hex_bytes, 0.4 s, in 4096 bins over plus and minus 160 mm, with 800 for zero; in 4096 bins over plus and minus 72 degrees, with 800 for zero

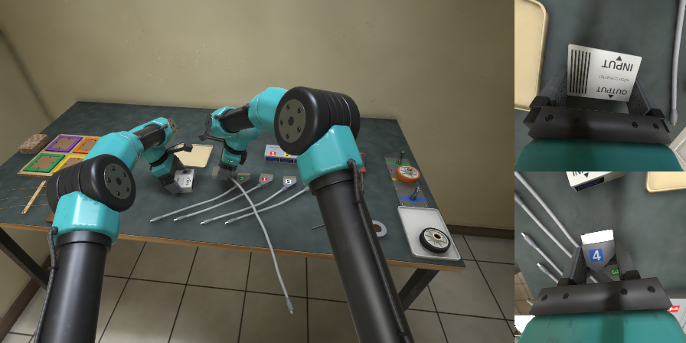R -112 630 702, -39 92 1, 2 0 100, 46. L -275 685 713, 40 91 2, 6 0 -100, 90. Camera 1508, 0 67 74, 100 0 0

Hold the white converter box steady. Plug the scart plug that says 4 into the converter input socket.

96F816AC18297FC7A9A0A80080080080080080028D
